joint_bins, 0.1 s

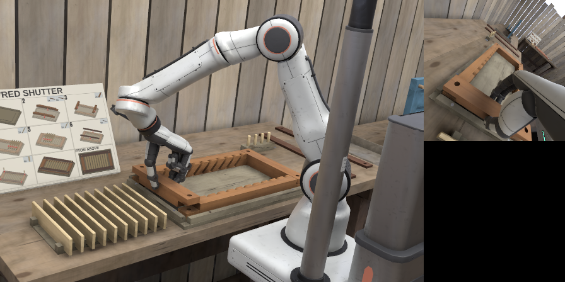R joints -36 21 106 -57 95 109, 492 166 72, -2 0 -100, -1 -100 0, 38, tips 22 37 176, 34 96 178, 9 97 178, -14 60 80, -31 59 73. Torso joints 465. Base. Camera -679 1062 725, 70 -63 -33, -64 -76 11

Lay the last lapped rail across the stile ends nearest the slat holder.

128 128 131 129 123 133 44 128 128 128 128 128 128 128 128 128 128 128 128 128 128 128 128 128 128 128
